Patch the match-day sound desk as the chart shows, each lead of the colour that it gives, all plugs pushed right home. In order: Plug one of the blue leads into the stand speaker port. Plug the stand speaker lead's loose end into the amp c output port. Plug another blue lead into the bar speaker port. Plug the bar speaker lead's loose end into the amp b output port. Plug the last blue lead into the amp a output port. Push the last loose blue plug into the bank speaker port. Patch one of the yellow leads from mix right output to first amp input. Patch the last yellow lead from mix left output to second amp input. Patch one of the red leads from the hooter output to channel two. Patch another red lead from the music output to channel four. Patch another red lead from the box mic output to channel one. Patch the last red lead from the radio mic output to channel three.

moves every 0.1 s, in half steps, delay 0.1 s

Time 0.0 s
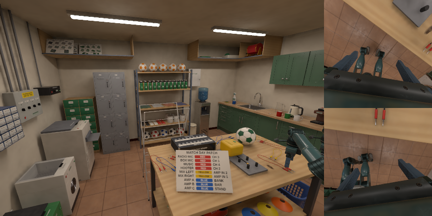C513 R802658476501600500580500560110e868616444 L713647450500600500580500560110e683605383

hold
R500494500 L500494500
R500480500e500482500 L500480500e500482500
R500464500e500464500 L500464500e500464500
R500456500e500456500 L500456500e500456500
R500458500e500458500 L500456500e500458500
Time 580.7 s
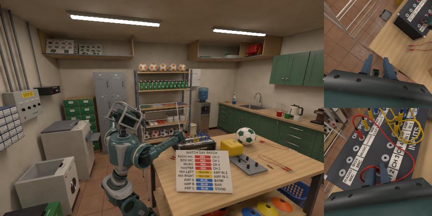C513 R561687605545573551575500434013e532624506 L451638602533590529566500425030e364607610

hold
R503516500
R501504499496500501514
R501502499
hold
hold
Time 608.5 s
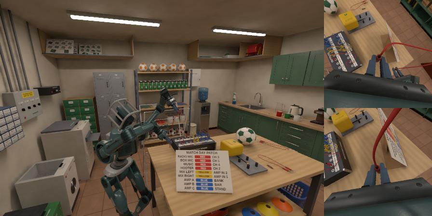C513 R516636509571570492492497400013e443590447 L538579542557579477455506411013e496588609

R455442418499516494500 L547508481494502497500
R454446413499516494500 L542512477495502496500
R452450410500516496500e427486447 L536518471495502496500
R454454409500516496500 L531524465494504497500
R453458407499514494500 L523528462494502497500e511508494
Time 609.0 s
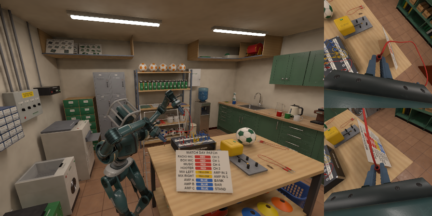C513 R504622485573566481476497403013e424585432 L549583535559575471453503412013e500591606

R455462406499514494500 L517534456495502496500e508506493
R454466404499514494500 L507540450496502497500
R454468404501512493500 L500546445496502497500
R456472403500510496500 L492548440496502497500
R456474403499506498500e424534457 L483552436
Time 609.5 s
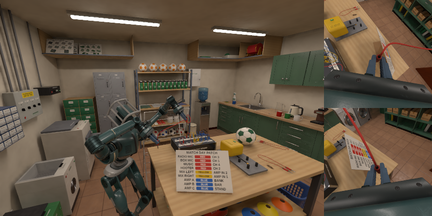C513 R491612459574561472466499406013e403592417 L551595521561573467452501412013e503593602

R456478403e421540461 L473558430
R457480405e429548466 L468560429
R460482408500502500500e436550471 L462562427
R465484416e445544480 L460560431
R472488438 L467548448
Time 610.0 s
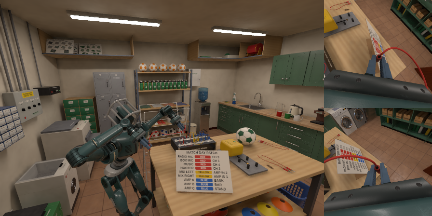C513 R480607433574561471464499407013e384605408 L541612501560573467452501412013e506592592

R482494460 L477530467
R492496482 L490514485
L497504495
hold
hold
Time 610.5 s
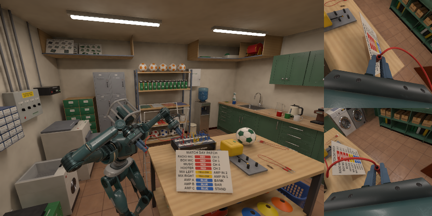C513 R477606428573561471464498407013e381607407 L538616496560573467452500412013e507592588

hold
hold
hold
hold
hold
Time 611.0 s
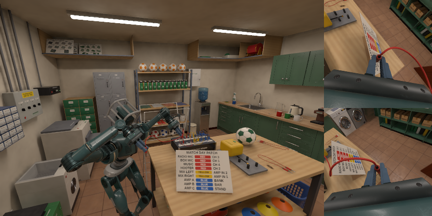C513 R477606428573561471464499407013e381607407 L538616496560573467452500412013e507592588

hold
hold
B500499502
B501497508
L500500500 B502494517
B503491528
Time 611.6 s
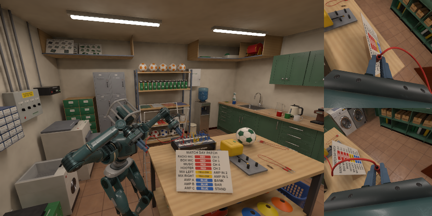C513 R480606428574561473466498406013e384607405 L539616499561573469454500411013e505592590

B504488538
B505485547
B506482554
B507479561
B509478568
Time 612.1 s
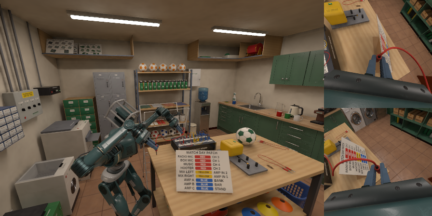C513 R497606434578561487484498401013e407607394 L542616515566573480471500404013e492592598

B509477573
B509476575
B509475577
B510474578
B510475578
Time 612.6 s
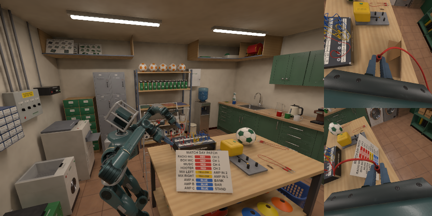C513 R521606450578561510514498401013e447607385 L540616540569573500500500400013e469592605

B509476575
B509477572
B508478567
B507480560
B506483553
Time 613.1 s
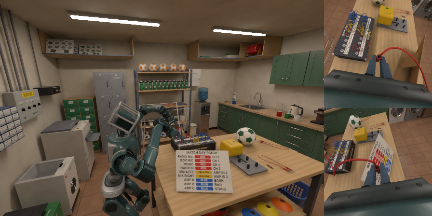C513 R538606470573561531540499408013e484607388 L533616562566573519527500404013e446592605

B505485546
B504488536
R500500500 B503491527
B502495516
B501498507
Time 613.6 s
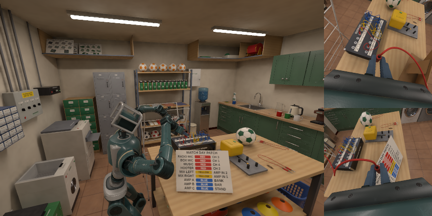C513 R544606481568561540551499414013e501607392 L528616571563573527539500408013e436592603

hold
hold
hold
hold
R512498514 L507500514500498500500
R523498532 L518502529500494500500
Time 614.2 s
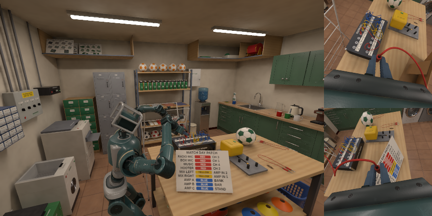C513 R544606481568561540551499414013e502607394 L528616572563573527539500408013e436592604

R539498556499498502500 L530506552499490502500
R554498573 L540508569499488502500
R561502580500498500500 L546512576499486502500
R563506581500498500500e531478570 L544516575500486500500
R562512579e529482571 L543522573500484500500
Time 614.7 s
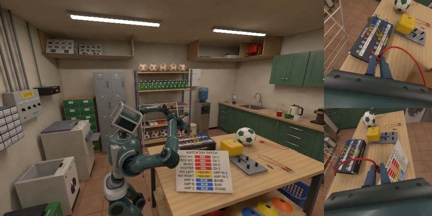C513 R558606499567563540553499415013e510600410 L538618588558574533549500413013e441596604

R562514579500498500500e528490573 L543526573500484500500
R562522579 L543532573500484500500
R562526579500496500500 L542538570500482500500
R561532576500496500500 L539544567501482498500
R560538573501498503500 L537548561501482498500
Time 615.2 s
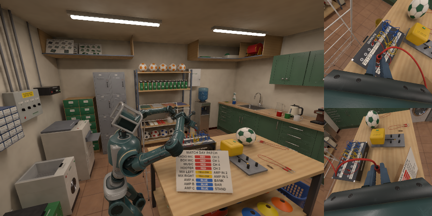C513 R575612521565564541555499416013e518600432 L550627608552575542562500422013e450602602

R558544573501498503500 L535556561500480500500
R557548570500496500500 L534562558503478499500
R557554566 L532568553503478499500
R554560562500498500500 L530572547503478499500
R552566557499496502500 L525580543503476497500
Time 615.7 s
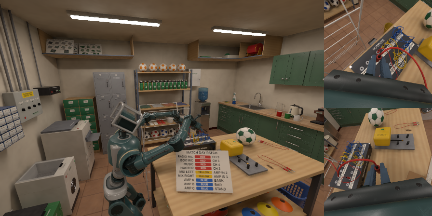C513 R590626540563565543557499418013e522608454 L559643624543574552577500436013e462612597

R551572554 L523586538503476497500
R548576546500498500500 L518590529503480497500
R540576539500498500500 L513590521501486498500
R529560528 L506572511501494498500
R520540515 L503548503
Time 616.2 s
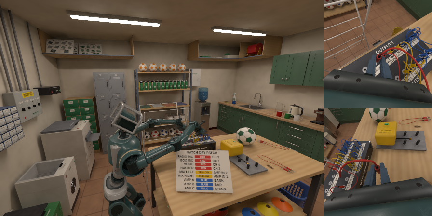C513 R602646553560567544559500419013e521621473 L564668633534572560587500450013e470626592

R508518506 L500522500
R502506501
hold
hold
hold
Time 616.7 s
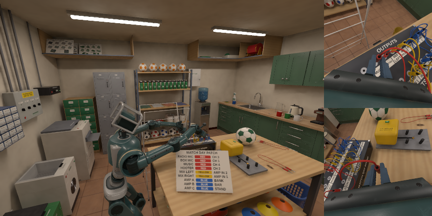C513 R604650555561566544559500419013e521623475 L564672633535572560587500450013e470628592

L498508499
L496516498503500499500
L496520498
L496518498503500499500
L498516499
L500514500
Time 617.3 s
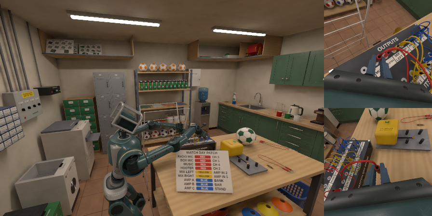C513 R604650555561566544559500419013e521623475 L564676633536570562587500450013e469629594

L500514500
L500514500
hold
hold
hold
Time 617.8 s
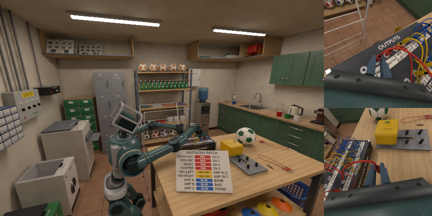C513 R604650555561566544559500419013e521623475 L564679633536570561587500450013e470630594

L500508500
L500516500
L501520503
L501524503
L502530505
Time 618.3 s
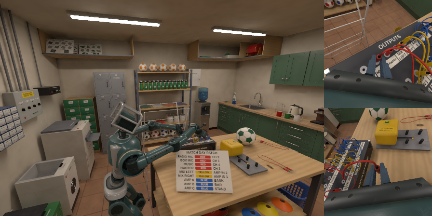C513 R604650555561566544559500419013e521623475 L564682633536570562587500450013e470632593

L502528505
L502532505
L502538505
L502542505
L502538505
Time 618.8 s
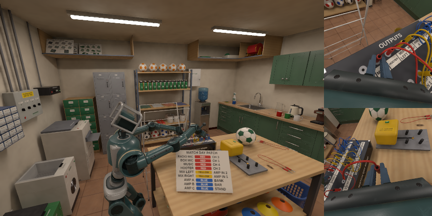C513 R603649554561566544559500419013e521623475 L564684633536569563587499450013e471633593

L501536507
hold
hold
hold
hold
L499514502
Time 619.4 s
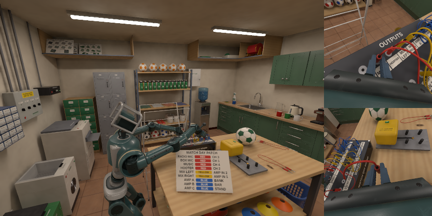C513 R603649554561566544559500419013e521623475 L564685633536569563587499450013e471634593

L498504499497500503514
L498502499
hold
L499498497
L499500497
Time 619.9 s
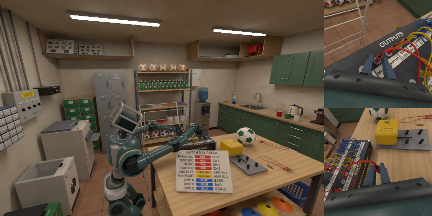C513 R604650555561566544559500419013e521623475 L564685633535570562587500450027e470633593

L496492494
L491480485
L484460471
L478446460e478446515
L471438455
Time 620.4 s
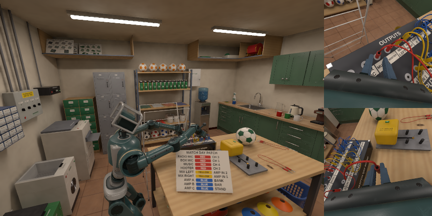C513 R604650555561566544559500419013e521623475 L560677627536570562587500450027e467625596

L468438454498504504503
L458438456495510507500
L448436454492516509500
L442436453491520511500
L437436454490524513500
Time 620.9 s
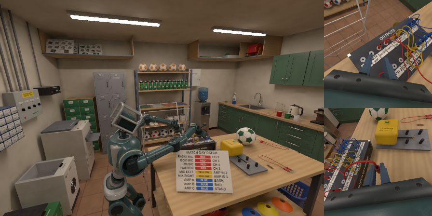C513 R604650555561566544559500419013e521623475 L548660614538575554580502441030e454611604

L430442451490526513500
L424450448490526513500
L420460444490528513500
L418470443491528511500
L418476443492526509500e439486522
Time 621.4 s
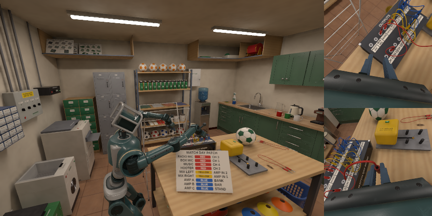C513 R604650555561566544559500419013e521623475 L527647600541583538562505422030e436605612

L418478443492526509500
L416478442492528509500
L416478442490528509500
L417476441490528509500
L420476442492528508500e450500509
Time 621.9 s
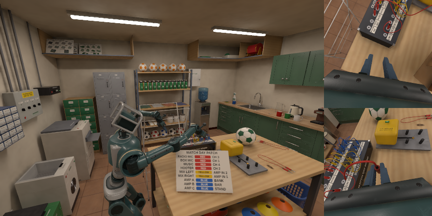C513 R604650555561566544559500419013e521623475 L504641584542588520540502408030e421604617

L438484456493520506500
L462490473494512504500
L481496488
L495498496500502500500
hold
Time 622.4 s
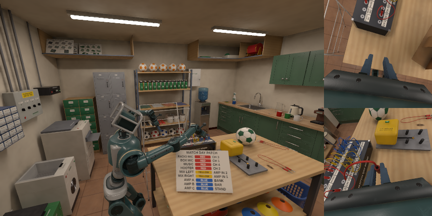C513 R604650555561566544559500419013e521623475 L494638577542590513530500405030e415605618

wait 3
R501500498
R502500494 B500500501
R504500491500502500500 B500500503
R504498486 B500500505
R505498483500502500500 B500500507
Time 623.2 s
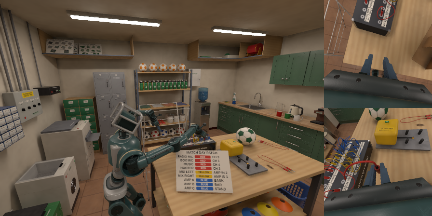C513 R604650554561566544559500419013e522623474 L494638578542590513530500405030e414605618

R506500476500504500500 B500500509
R508502471500504500500 B500501510
R510500469502504501500 B500501512
R511500466499506502500 B500500513
R512500461499506502500 B501500514
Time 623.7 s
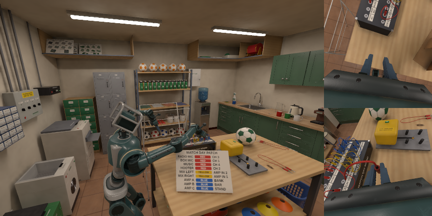C513 R604650555560566544559500419013e525622471 L490638581541590515534500406030e408605618

R512500457500506500500 L500500500 B501500516
R513500455500508500500 B500500517
R513500453500508500500 B500500518
R515498447500508500500 B500501520
R518502446500508500500 B500501521
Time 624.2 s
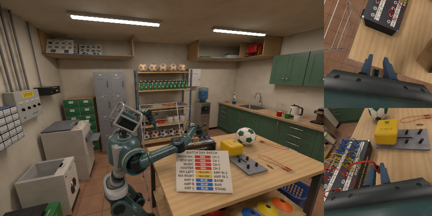C513 R604649554561566544559500419013e530621467 L484638586540590518540500408030e400605617

R517502445500508500500 B500501521
R516500442500508500500e507488453 B501500522
R518500441499508502500 B501500522
R520500439499510502500 B500500523
R519500438500510500500 B500501524
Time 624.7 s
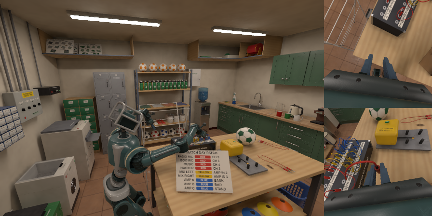C513 R604650555560567544559500419013e535619464 L476638591539590521548500412030e389605616

R516498438500510500500 B500501524
R518500437500508500500 B500500524
R520502437500508500500 B501500524
R519500436500510500500 B501501523
R519500438500510500500 B500501523
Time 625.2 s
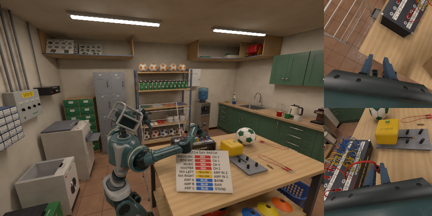C513 R604650555560566544559500420013e539619462 L467638596537590524556500417030e378605613

R519500440500510500500 B500500523
R518500439500510500500 B500500523
R518502441499508501500 B501501522
R518502446499508501500 B501501521
R516500449500508500500 B500500521
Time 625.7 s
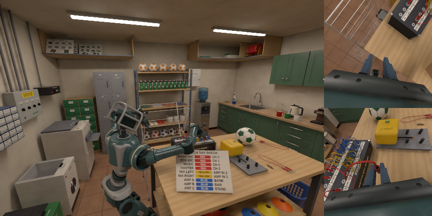C513 R604650555560567544559500419013e542619461 L457638601534590528563500422030e368605609

R514500449500508500500 B500500520
R515500449500508500500 B500500518
R514500457500506500500 B500500517
R513500461500506500500 B500501516
R512500462500506500500 B500501514
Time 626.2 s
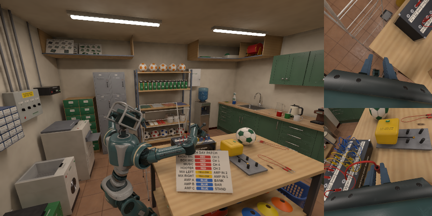C513 R604650555560566544560500420013e545621460 L449638603532590530568500427030e359605606

R511500467500506500500 B500500513
R511500470500504500500 B501500512
R509500474500504500500 B501500510
R506500479e497496484 B500500508
R503500482500502500500 B500500507
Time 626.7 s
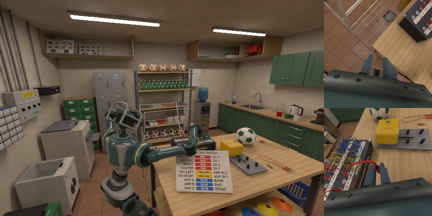C513 R604650556560566544559500420013e546621460 L444639605531590531571500430030e355605603

R503500485 B500500506
R504500492500502500500
R503500498 B500500501
hold
hold
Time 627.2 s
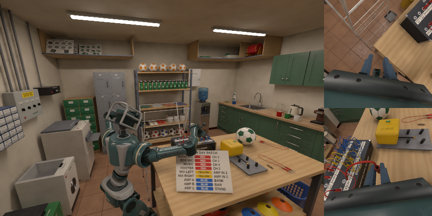C513 R604650556560566544559500420013e546621460 L443638605530590532572500431030e354605603

R501500502
R509500508502500499500
R519500521504500495500
R533498535507502489500
R546498550511504484500
R559498566514504482500
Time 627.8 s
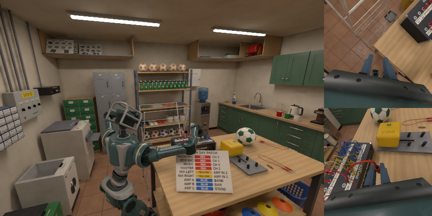C513 R609650562564561546559500419013e546622468 L443638605530590532572500431030e354605603

R565496576515502481500
R554498585517500479500
R537498590516496478500
R510500594514492479500
R487502594512490483500
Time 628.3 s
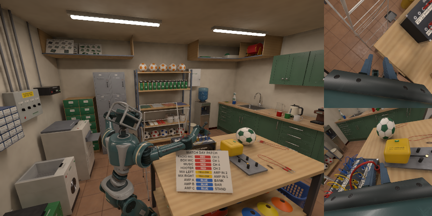C513 R622649584573542554560500420013e544627491 L443638605530590532572500431030e354605602

R467506584507490492500
R450512569500492500500
R431518554492494509500
R415524541484496518500
R405526531480498523500
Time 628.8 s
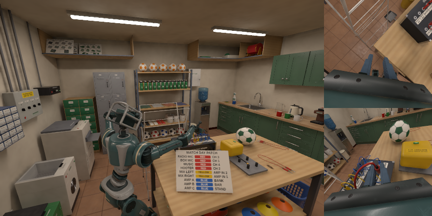C513 R609653604569542559565500424013e539628503 L443638605530590532572500431030e354605602

R401530529478498524500
R414538524480498523500
R429548520485498519500
R451554512490500513500
R475554507493500508500
